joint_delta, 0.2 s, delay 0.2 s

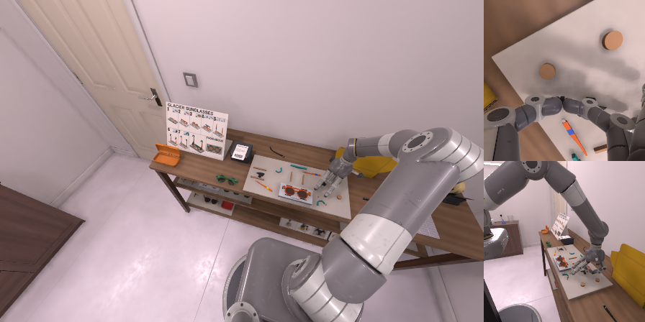R joints 31 55 21 89 -39 48 -162, 643 -168 37, 0 0 -100, -88 47 0, 0, tips 0 -15 158, 30 118 163, 0 8 160, -30 118 162. Torso joints 858. Base. Camera 11 179 869, 58 18 -80, 30 -96 0

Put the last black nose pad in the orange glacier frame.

R504482506503502517490500t500504498i500487509m500493497r500488509 B500500500
